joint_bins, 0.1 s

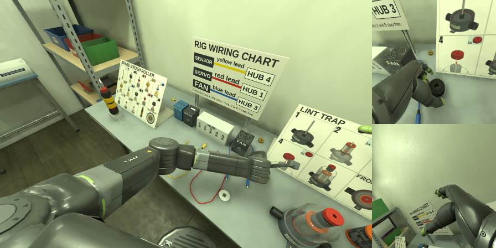R joints 153 25 145 129 112 96 84, 411 -299 438, 46 89 0, 82 -42 39, 96, tips 15 -12 123, 21 106 124, 4 106 125, -13 107 122, -28 104 102. L joints 56 -6 -89 75 15 -64 111, 455 -224 45, 6 -48 -88, -99 -13 0, 51, tips 15 -1 124, 15 -92 125, 7 -44 74, -10 -40 66, -21 -39 60. Torso joints 388. Base. Head 17 46. Camera 69 21 632, 67 21 -72, 30 -95 0

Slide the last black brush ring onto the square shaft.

128 128 128 128 128 128 128 255 128 128 128 128 128 128 128 128 128 128 128 128 128 128 128 126 127 127 125 126 131 128 136 128 128 128 128 128 128 128 128 128 128 128 128 128 128 128 128 128 128 128 128 128
